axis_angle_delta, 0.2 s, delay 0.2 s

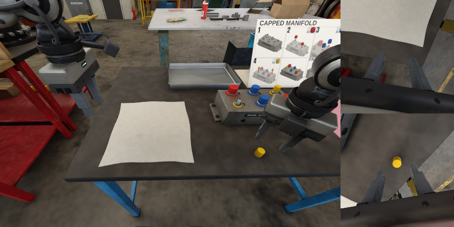R 324 -276 77, 0 0 -100, -64 -76 0, 49. L 381 199 158, 0 0 -100, -100 0 0, 44. Base. Head 0 45. Camera 121 0 383, 71 0 -71, 0 -100 0

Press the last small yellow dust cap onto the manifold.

right position: 0.1 0.0 -2.0; rotation: 0.69 0.72 0.06 0.2
base: 0.0 0.0 0.0
